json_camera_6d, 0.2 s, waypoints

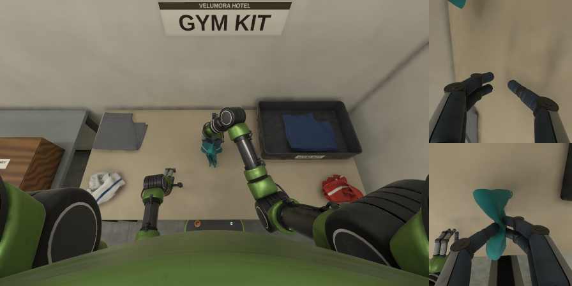R -5 -7 864, 0 38 93, 100 -3 2, 2, tips 0 -10 144, 12 10 146, -12 9 146. L -227 173 979, 7 -28 96, 0 96 28, 24, tips 0 21 145, 12 -20 146, -12 -20 146. Base. Head 0 64. Camera 1028, 0 -44 -90
{"right": {"position": [-0.005, -0.007, 0.864], "rotation": [-0.037, -0.925, 0.378, 0.999, -0.034, 0.015], "gripper": 0.002, "thumb": [0.000, -0.010, 0.144], "index": [0.012, 0.010, 0.146], "middle": [-0.012, 0.009, 0.146]}, "left": {"position": [-0.227, 0.173, 0.979], "rotation": [0.997, 0.024, -0.067, -0.005, 0.961, 0.277], "gripper": 0.024, "thumb": [0.000, 0.021, 0.145], "index": [0.012, -0.020, 0.146], "middle": [-0.012, -0.020, 0.146]}, "base": [0.000, 0.000, 0.000], "head": [-0.001, 1.117]}

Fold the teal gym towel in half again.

{"right": {"position": [-0.005, -0.007, 0.863], "rotation": [-0.037, -0.925, 0.378, 0.999, -0.034, 0.016], "gripper": 0.000, "thumb": [0.000, 0.020, 0.126], "index": [0.012, -0.014, 0.134], "middle": [-0.012, -0.015, 0.133]}, "left": {"position": [-0.227, 0.173, 0.979], "rotation": [0.998, 0.024, -0.066, -0.005, 0.961, 0.278], "gripper": 0.024, "thumb": [0.000, 0.022, 0.145], "index": [0.012, -0.020, 0.147], "middle": [-0.012, -0.021, 0.146]}, "base": [0.000, 0.000, 0.000], "head": [-0.002, 1.117]}
